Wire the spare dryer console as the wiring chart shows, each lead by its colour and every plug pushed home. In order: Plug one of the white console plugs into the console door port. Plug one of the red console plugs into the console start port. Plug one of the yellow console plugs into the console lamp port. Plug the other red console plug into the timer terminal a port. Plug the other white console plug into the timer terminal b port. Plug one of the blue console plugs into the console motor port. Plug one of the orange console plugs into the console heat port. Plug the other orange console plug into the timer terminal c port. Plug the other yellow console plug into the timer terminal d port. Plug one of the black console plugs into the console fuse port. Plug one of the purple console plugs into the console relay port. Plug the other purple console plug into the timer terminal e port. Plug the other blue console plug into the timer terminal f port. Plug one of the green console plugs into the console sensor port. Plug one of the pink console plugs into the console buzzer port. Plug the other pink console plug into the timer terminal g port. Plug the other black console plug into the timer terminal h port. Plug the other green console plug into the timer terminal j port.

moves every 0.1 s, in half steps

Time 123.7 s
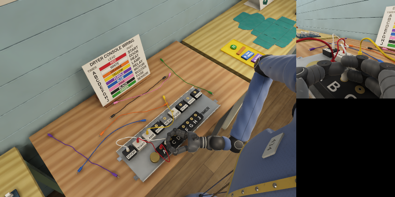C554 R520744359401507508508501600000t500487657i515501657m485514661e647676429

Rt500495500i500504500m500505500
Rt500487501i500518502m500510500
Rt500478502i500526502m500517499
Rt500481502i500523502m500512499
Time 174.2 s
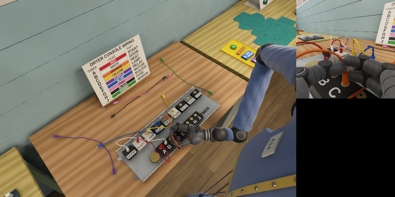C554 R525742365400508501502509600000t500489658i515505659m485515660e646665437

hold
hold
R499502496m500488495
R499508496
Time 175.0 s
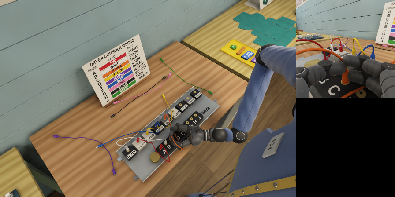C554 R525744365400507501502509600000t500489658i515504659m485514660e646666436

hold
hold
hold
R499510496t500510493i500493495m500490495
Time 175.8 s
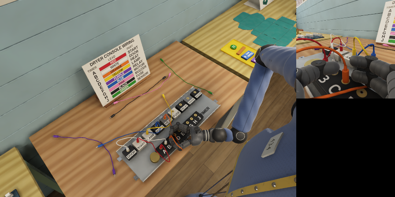C554 R524744365400508501502509600025t500474659i515520659m485524660e646666436

R502496498t500486502i500515501m500513501
Rt500490500m500510500
Rt500491501i500499500m500503500
Rt500500501i500493499m500495500
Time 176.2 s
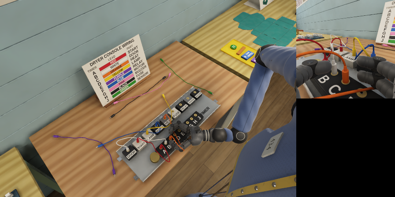C554 R525744365400508501502509600046t500462661i515528660m485533659e646666436

R504498499t500508499i500490497m500490498
R518496509t500514497i500490497m500488497
R537490521t500509496m500492498
R561480537t500498499i500510502m500507502e537448521
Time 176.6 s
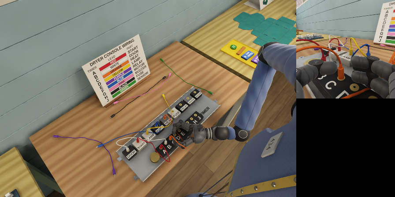C554 R530743369400508501502509600024t500474658i515518657m485522657e649663437

R572468544m500511503e544434524
R547472529m500508503
Rm500505501
Rt500498500
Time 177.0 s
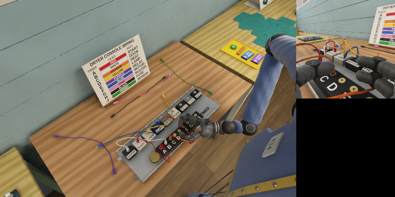C554 R538739374400508501502509600039t500468659i515530660m485531660e655654441

hold
R502498498
R502496498t500501500m500499500
R514468507t500501500
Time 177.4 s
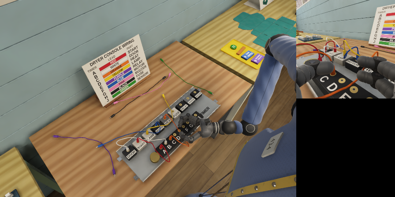C554 R538738374400508501502509600041t500468659i515530660m485532660e655654440

R532428518m500498500
R532396518
R516380507
R502376500502498500500e533402522
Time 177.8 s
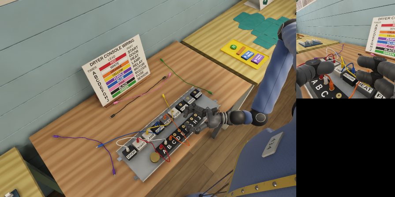C554 R543716378400509502502509600040t500468659i515530660m485530660e664637445

R498376500504498499500e532400518
R489386517513498493500
R481402539527496482500
R469430568539492472500
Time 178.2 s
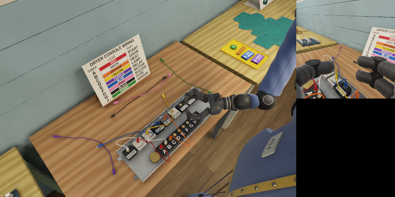C554 R540694384402518502501495600040t500468659i515530660m485530660e672613448

R459462590548488466500
R457486599553484461500
R459496598553480459500
R462498594551478459500
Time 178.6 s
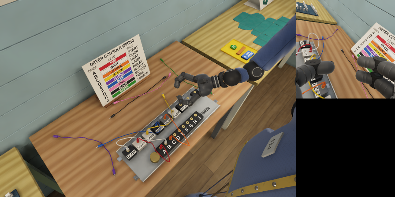C554 R530693404410544502483461590040t500468659i515530660m485530660e681588445

R467498586549476459500
R469498580545472458500
R471500575541470459500
R472502573539470459500
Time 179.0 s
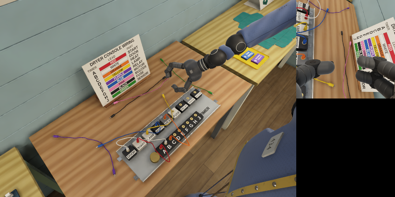C554 R524694422425566502452444568040t500468659i515530660m485530660e682583444

R474514573539466459500
R474528575538460456500
R478554564537456454500
R485582544535452452500
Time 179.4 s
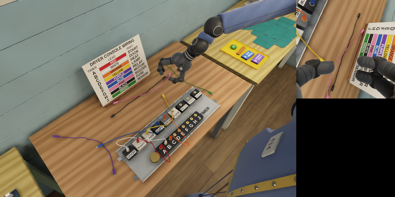C554 R520703437447585504420449533040t500468659i515530660m485530660e670594451

R492604522531448451500e382592541
R500618508526446450500
R502622502523446450500
R505628497517448454500
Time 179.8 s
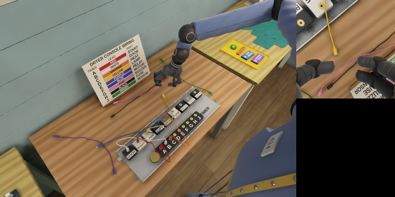C554 R520728441477597505403477490040t500468659i515530660m485530660e645613458

R505622497512454459500
R504612497508462468500
R504592497503476477500e430550498
R504570497502488489500e458532496
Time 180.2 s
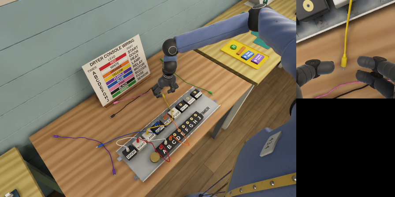C554 R521749442495600505406497467040t500468659i515530660m485530660e626627458

R503544495
hold
hold
hold
